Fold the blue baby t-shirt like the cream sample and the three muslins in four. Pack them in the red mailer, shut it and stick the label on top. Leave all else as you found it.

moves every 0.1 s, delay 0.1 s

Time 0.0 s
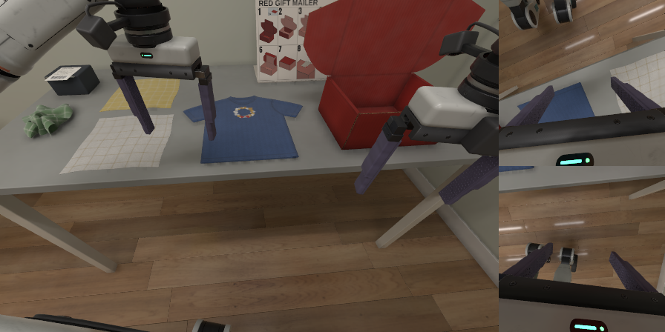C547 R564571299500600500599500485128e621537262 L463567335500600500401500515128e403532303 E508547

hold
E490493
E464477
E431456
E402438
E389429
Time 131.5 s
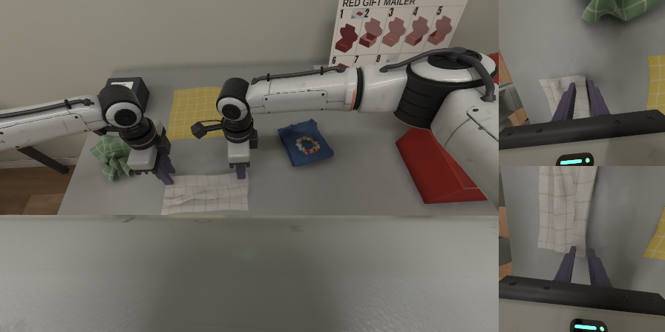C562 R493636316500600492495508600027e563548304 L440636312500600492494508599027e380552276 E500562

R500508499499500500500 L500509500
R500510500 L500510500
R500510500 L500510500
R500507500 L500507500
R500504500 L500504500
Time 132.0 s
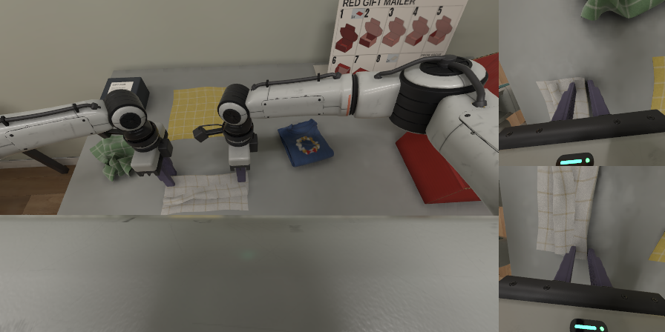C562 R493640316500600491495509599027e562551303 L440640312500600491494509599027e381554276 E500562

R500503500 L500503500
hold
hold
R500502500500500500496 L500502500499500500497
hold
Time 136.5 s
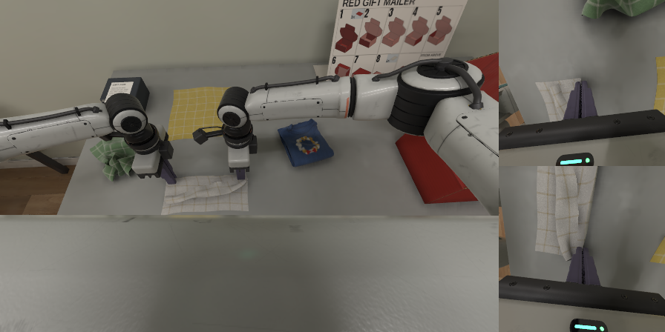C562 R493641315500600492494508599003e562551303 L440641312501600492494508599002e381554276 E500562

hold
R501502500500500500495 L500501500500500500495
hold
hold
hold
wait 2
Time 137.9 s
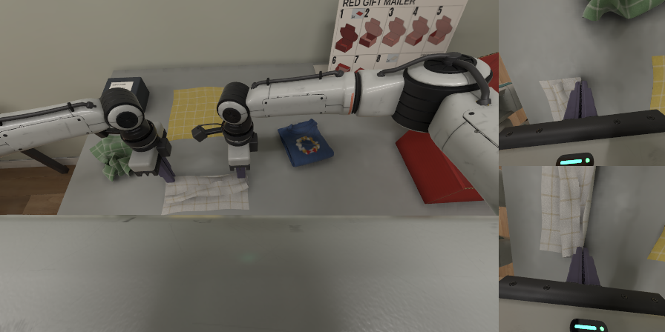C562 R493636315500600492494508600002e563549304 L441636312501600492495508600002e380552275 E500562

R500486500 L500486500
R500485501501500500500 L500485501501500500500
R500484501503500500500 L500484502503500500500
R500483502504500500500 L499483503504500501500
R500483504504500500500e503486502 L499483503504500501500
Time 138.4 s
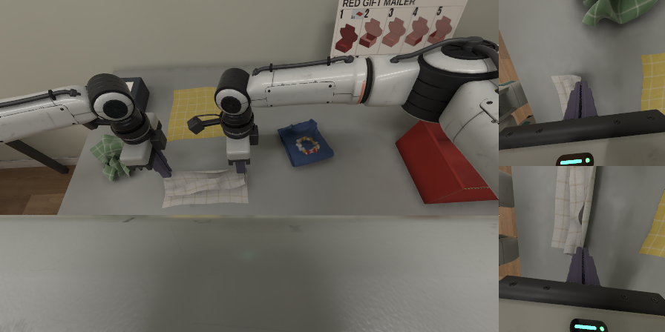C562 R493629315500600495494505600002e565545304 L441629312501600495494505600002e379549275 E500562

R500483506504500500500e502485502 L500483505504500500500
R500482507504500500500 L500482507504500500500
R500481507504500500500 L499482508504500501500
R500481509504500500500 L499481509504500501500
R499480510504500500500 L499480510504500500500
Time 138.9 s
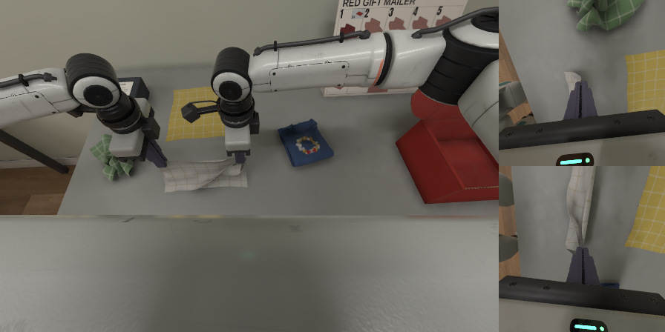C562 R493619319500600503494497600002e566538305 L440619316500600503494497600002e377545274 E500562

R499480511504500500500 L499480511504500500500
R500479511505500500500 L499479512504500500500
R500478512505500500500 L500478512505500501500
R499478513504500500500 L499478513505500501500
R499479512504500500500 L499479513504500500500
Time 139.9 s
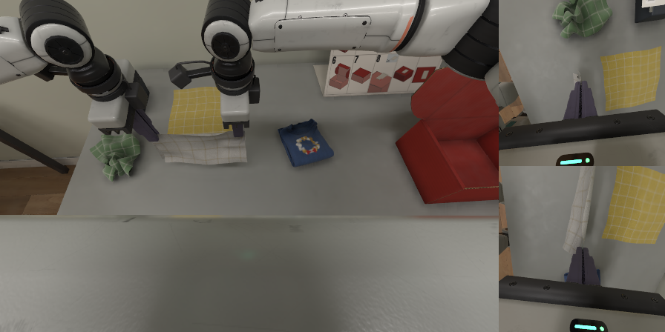C562 R492602328499599514494486599002e567529305 L440602325499599514495486599002e377540275 E500562

hold
hold
hold
hold
hold
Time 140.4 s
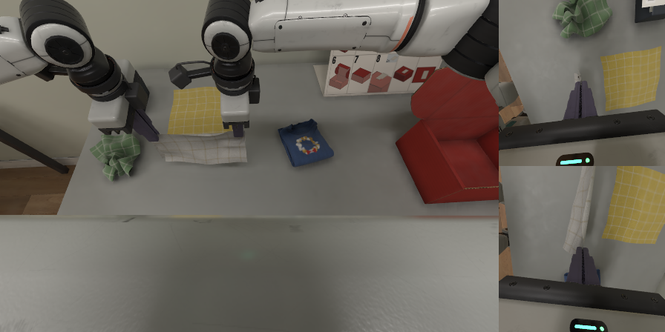C562 R492602328499599514494486599002e567529305 L440602325499599514495486599002e377540275 E500562

hold
hold
hold
hold
hold
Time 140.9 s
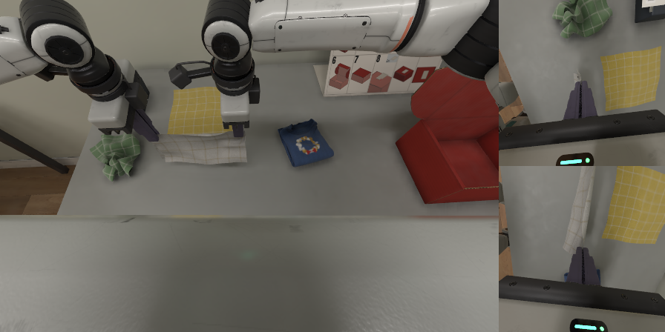C562 R492602328499599514494486599002e567529305 L440602325499599514495486599002e377540275 E500562

hold
hold
hold
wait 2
R501502482498500500500e502499500 L501503483498500500500
R502505465496500500500e505499499 L502505465497500500500
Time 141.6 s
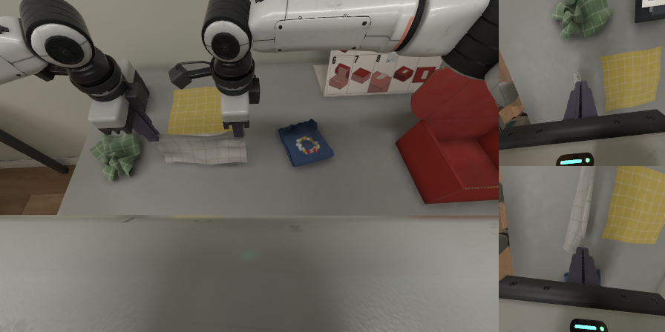C562 R492603327499599514494486599002e567529305 L440603324499599513494487599002e376539274 E500562

R503506458496500500500 L502506458496500500500e490499487
R503506460495500499500 L502506460495500500500
R502504465495500499500 L503504464494500500500
R502506466494500499500 L502506465494500500500
R502504468495500500500 L501504469495500500500
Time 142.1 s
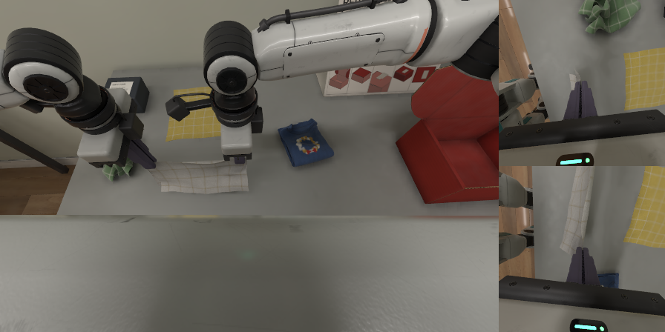C562 R493605308500600507494493600002e568529305 L441605305499600506494494600002e373539270 E500562

R502504470495500500500 L501504471495500499500
R502504474495500500500 L502504474495500499500
R501504477495500499500 L501504477495500500500
R501503480495500499500 L501503479495500500500
R501502482495500500500 L501502482495500500500
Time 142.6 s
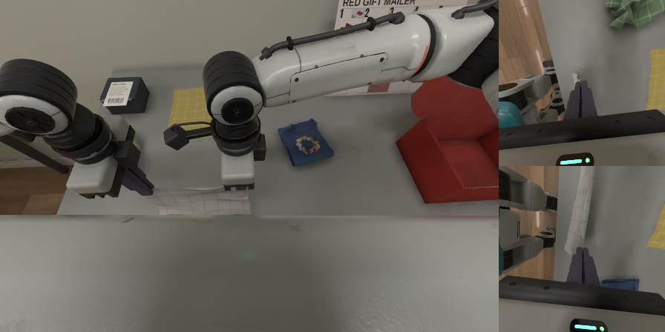C562 R494607293500600498495502600002e568532305 L442607290500600498494502600002e371540266 E500562

R501502486495500500500 L501502486495500500500
R501502489495500500500 L501502489495500500500
R500501492495500499500 L500501492495500500500
R500501495495500499500 L500501496495500500500
R500501498497500500500 L500500498
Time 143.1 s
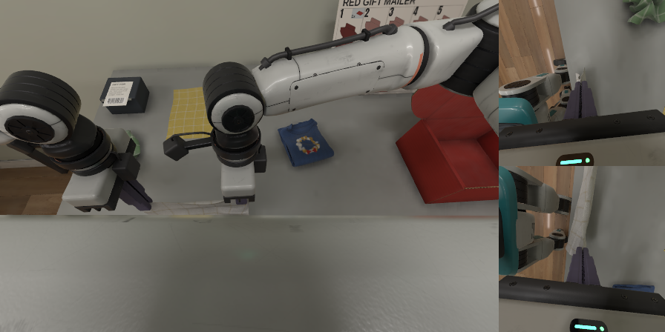C562 R494608285501599488495512599002e568535305 L442608282500599488494512599002e371541266 E500562

hold
L500500500
hold
R500501503 L500502503499500500500
R500503506499500500500 L500504506
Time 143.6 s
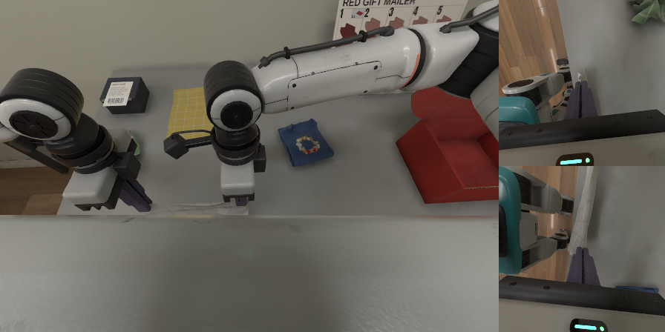C562 R494609285501599486495514599002e568536305 L442609282500599486494514599002e371541266 E500562

R500507511 L499507510499500500500
R500509514499500500500 L499508514
R499510515499500500500 L499509516499500499500
R499511516499500500500 L499510516
R499511516 L499511516499500500500
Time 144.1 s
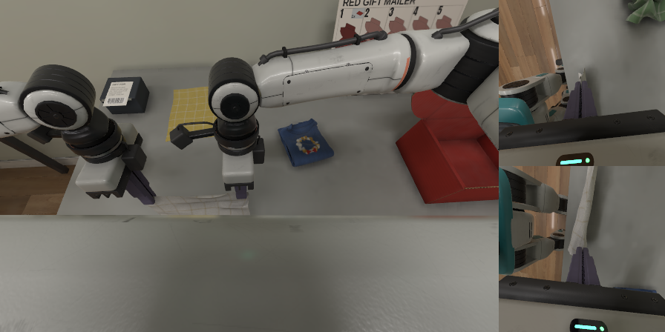C562 R494612291501599484495516599002e569538305 L442612288501599484494516599002e373543268 E500562

R499511516499500500500 L499512516
R499512516e496503500 L499513516499500500500
R499513516499500500500 L499513516499500500500
R499514517499500500500 L499513517
R499514517 L499514517499500500500
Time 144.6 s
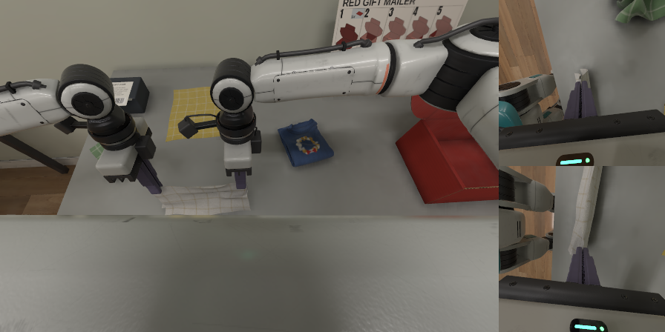C562 R494619299501598482494518598002e567541305 L441619296501598482495518598002e376546272 E500562

R499515517499500500500 L499515517
R499516518 L499516517499500500500
R500517518499500500500 L499516518e509503510
R499517518499500500500 L499516518499500500500
R499515517499500500500 L498515518
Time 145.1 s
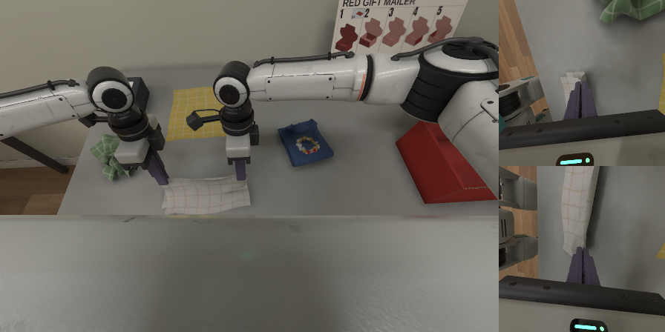C562 R493628310501598479494521598002e563547304 L441628307501598479495521598002e381549278 E500562

R499514516 L499515516499500500500
R499513515500500500500 L499513515
R500512514499500500500 L499512513
R499510513 L499510512500500500500
R499509512 L499509512499500500500
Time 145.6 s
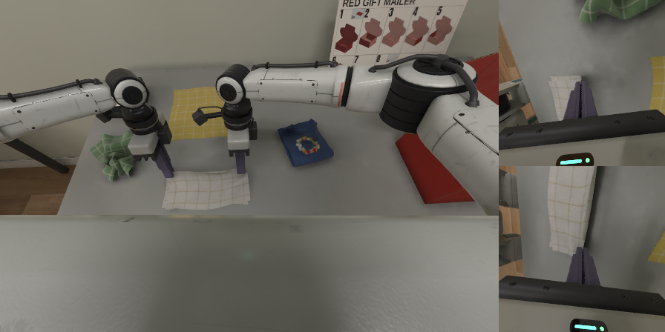C562 R493635317501597477494523597002e559551303 L440635314501597477495523597002e385552281 E500562

R500508511500500500500 L499508512
R500507509499500500500 L499507510
R500504505 L500504505500500500500
R500501502
hold
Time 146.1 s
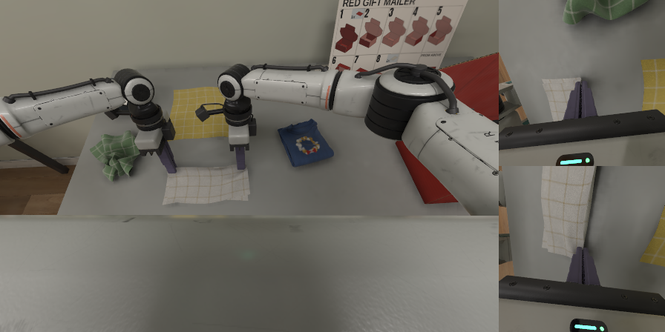C562 R493639323501597475494525597002e555553303 L440639320502597476495524597002e389554284 E500562

L499500500
hold
R500500500501500500514 L500500501501500500515
R500500502503500500508 L500500502503500501508
R500500504505500500518 L500499503505500501518
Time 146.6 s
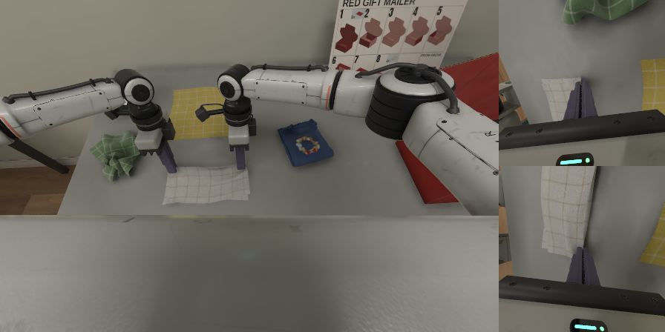C562 R492639323501597477494523597002e555553303 L440639320502597477495523597002e388554283 E500562

R500499504506500500500 L500499503506500500500
R500499503506500500519e506492502 L500499503506500500528
R499499503506500501500 L500499503506500500500
R500498503506501500524 L499498503505501500503
R500494502505505500500 L500495503503504500500
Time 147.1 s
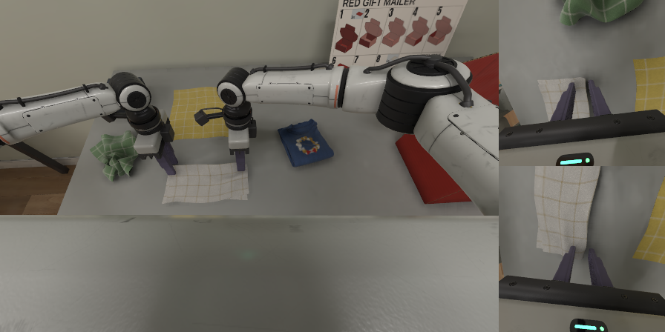C562 R492639325500599488494512599034e558550304 L440639322501599488495512599033e386553281 E500562

R500491501503507500503 L500491503502506500504
R501487502503507500500 L500487503502508500500
R501485501503508500503 L500485503502508499503
R501485501503508500500 L501485503501508499500
R502487500502509499504 L501486502501509499503
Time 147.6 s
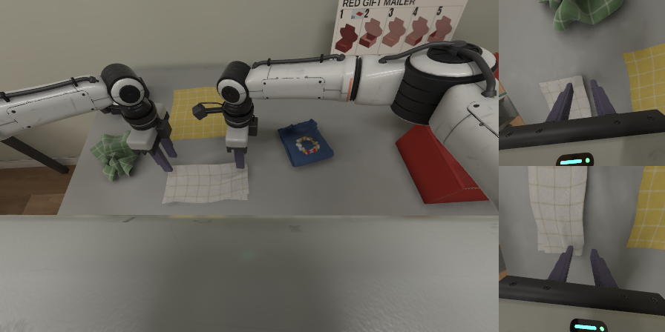C562 R493633326500600495508505600040e561546304 L440633323500600492508507599040e384551280 E500562

R502489500501513499500 L501488503501513499500
R503491498501516500503 L502490504500516499504
R504492497501518501500 L503491505499518499500
R505492496501518501503 L504491505499518498503e503492506
R506492495501518500500e509492500 L505491505499518498500e503493506
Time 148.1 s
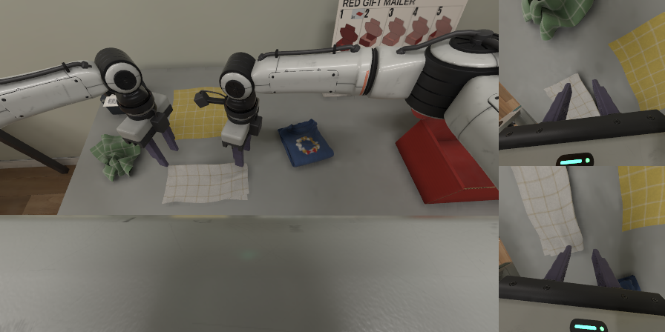C562 R494627325499600498535502594050e565544305 L441626325500600492535507593050e384548282 E500562

R507492494501518500504 L505491505500517498503
R507493492501517500500 L507492505500517499500
R508493491501517500503 L508492505500518499504
R509493490501518500500 L509492506500518498500
R510494489501518500503 L509493506499517498503
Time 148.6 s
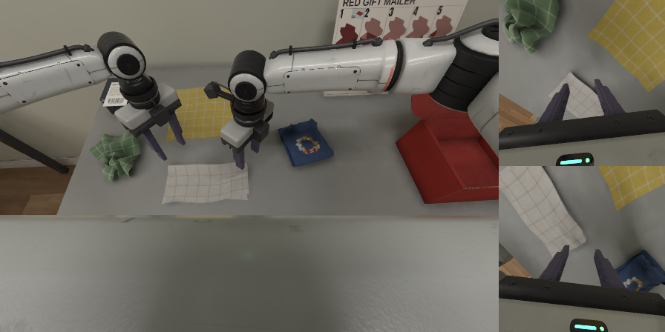C562 R498623321498600502564500577057e571540304 L445622328501600492564506576057e387546285 E500562

R511495488501518501500 L510493506499517499500
R512495487501518501504 L511493507500518499503
R512495485501518500500 L512494507500518498500
R512496485501517500503e513496497 L512495508500517498504
R513497484501517500500e512496497 L513495508500517498500
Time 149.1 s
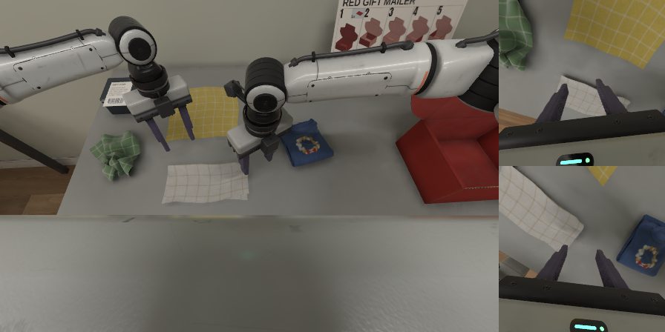C562 R505620314498600505586499551067e579539303 L450618332501600490586504551067e392545289 E500562

R515498483501518500503e514499496 L514496508500518499503
R515498482501518500500e513499496 L514497508500518499500
R512499484500515500500 L512497507500515499500
R507500492500508500500
R502500498 L502500501500502499500
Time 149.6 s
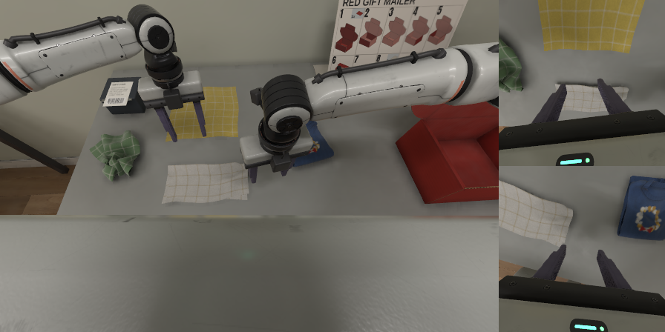C562 R512619305499600507597499523070e586538301 L457616336500599490597502523070e400544295 E500562

hold
L500500500
R493501499500500500503 L501501499500500500505
R476503496501501500500 L504504495499501500500
R462505494502503500505 L507507491498502500500
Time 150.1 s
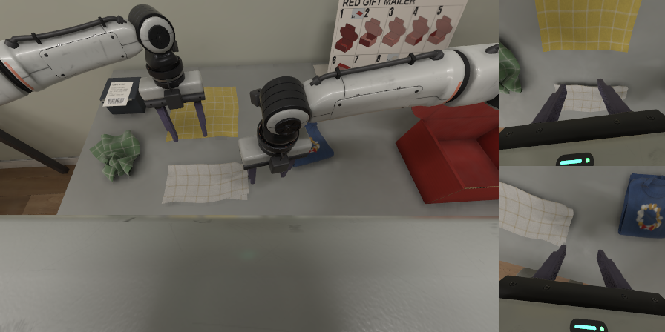C562 R509619305500600508597499522070e585539301 L458616335501599489598502522070e399544295 E500562

R458505494502503501500 L508508490498503499500
R460505495502503501503 L507508490499503499500
R463506496503503501500 L507508490499503500500
R466508496503502501500e465505501 L506509491498503500505
R468508496503502501500e467505499 L506509492498503499500
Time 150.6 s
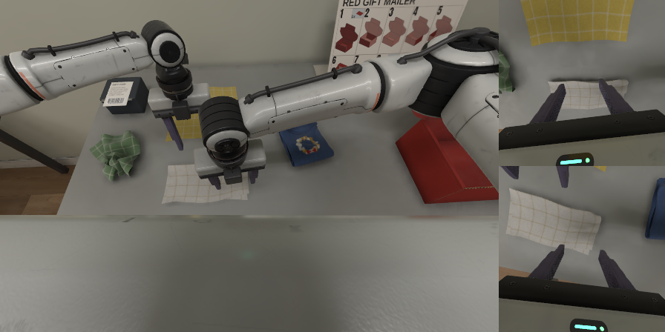C562 R488622302500599512599498517078e564543305 L462621330500599486599502517080e401547295 E500562

R471508497502503501505e472505498 L506509492498502499500
R474509497502503501500 L505510492498502499500
R477509498503503501500 L505511493498503499505
R480509498503502501500 L504511493499503500500
R483509499502502501505 L503511493499503500500e503503501
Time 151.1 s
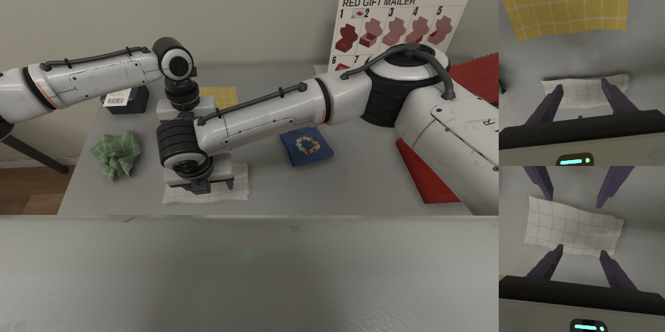C562 R474627300500599516599499511083e548546303 L465626326501598483599501511085e403550295 E500562

R486510499502503501500 L503511493498503499500e501502500
R489510499503503501500 L502510494498503499505
R493510499503503501500 L501511494498503499500
R496511500502502501500 L501512494
R498513502501501501500 L501514494500501500500
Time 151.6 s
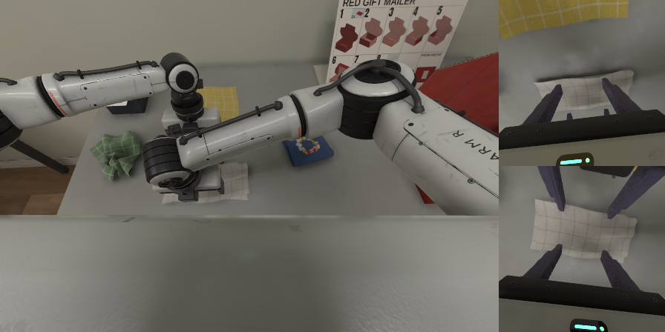C562 R467632300499598520600499506088e540550301 L466632322501598479600500506090e404552295 E500562

R499514502500500501505 L501515495
R500514502 L501513496
R501512502500500500500 L500511497
R500508501 L500508498
R500505500500500500497 L500505500
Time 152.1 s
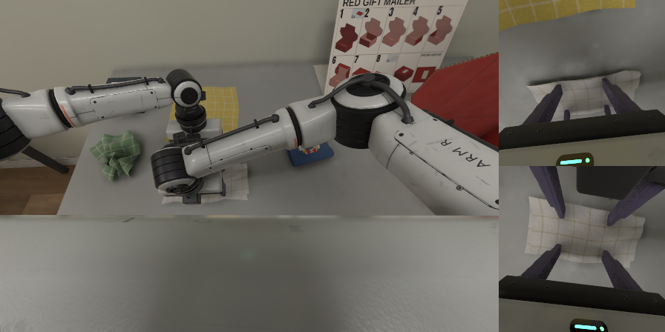C562 R467639301499598521600500506093e540554300 L466639320501598479600500505090e404556294 E500562

R500503500 L500503500
R500502501500500500506 L500502500
hold
R501502500
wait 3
R501502500500500500504
hold
hold
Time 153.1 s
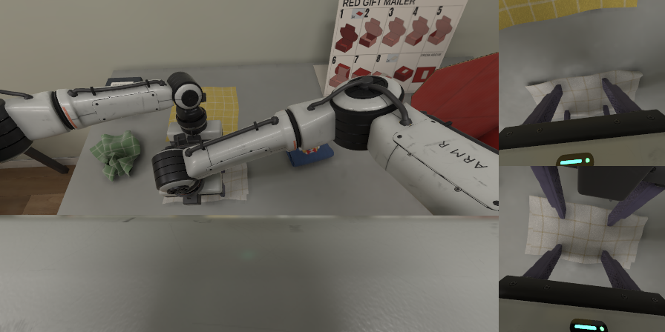C562 R467640301498598521600500506089e540555300 L466640320501598480600500505090e404556294 E500562

R500502500500500500490 L500502500499500500490
R500502500500500500490
hold
hold
hold
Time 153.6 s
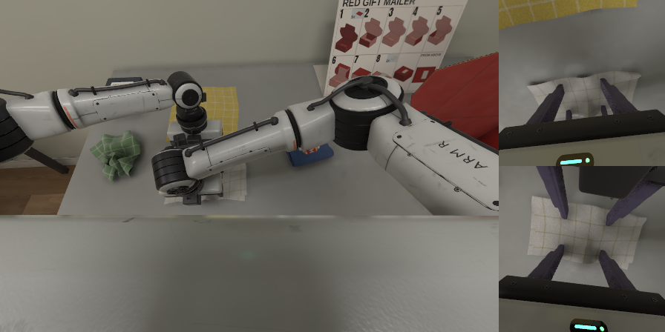C562 R467640301499598521600500506079e539555300 L466640320501598479600500505080e404556294 E500562

hold
R501502500500500500490 L499502500500500500490
L499502500500500500490
hold
hold
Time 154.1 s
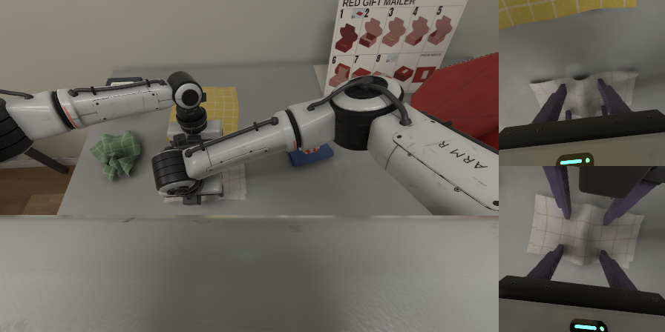C562 R467640301498598521600500506073e539555300 L466640320501598479600500505070e404556294 E500562

hold
hold
R501502500500500500490 L499502500500500500490
L499502500500500500490
L499502500500500500490
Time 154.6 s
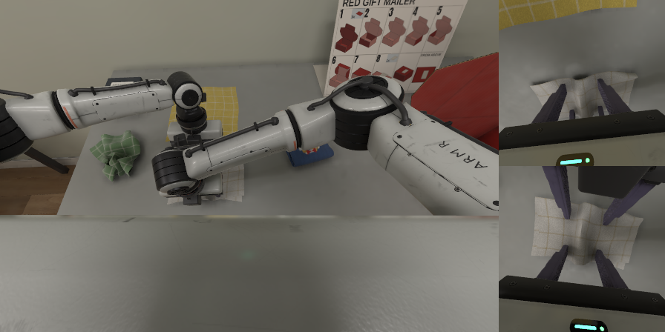C562 R467640301498598521600500506062e539555300 L466640320501598479600500505070e404556294 E500562

hold
hold
L500502499500500500503
R500502501499501500490 L500502499500500500492
R500502500499501500490
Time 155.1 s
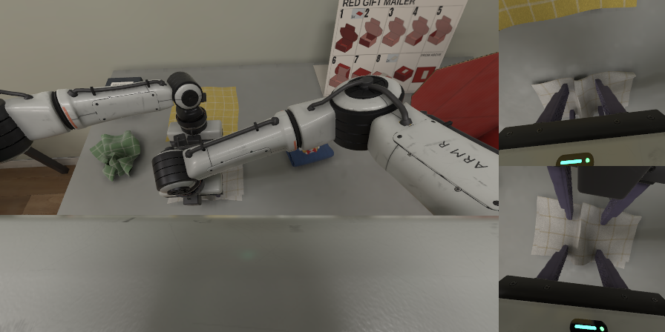C562 R467640301498598521600500506062e540555300 L466640320501598480600500505060e404556294 E500562

R500502500500500500490 L499502500499500500492
L499502500499500500490
hold
hold
R501502500500500500490 L500502500500500500490
R501502500500500500490 L500502500500500500490
